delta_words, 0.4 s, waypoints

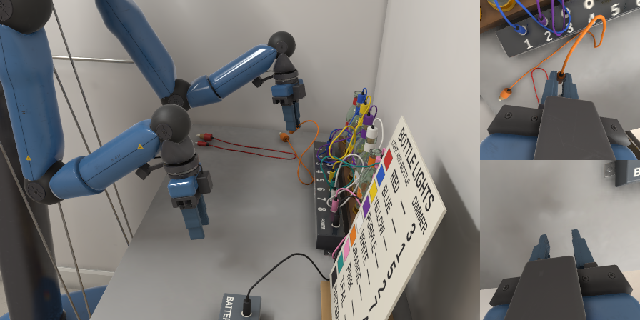R -65 583 909, 23 97 -3, -12 0 -99, 41. L 167 546 1388, 20 97 -12, -59 2 -81, 12. Base. Camera 675, 1 43 90, 100 -3 0

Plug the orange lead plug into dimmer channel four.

R right 0 L right 23 up 14 near 71 tipnear 7 ccw 19 tipright 12 close 12 B500500500
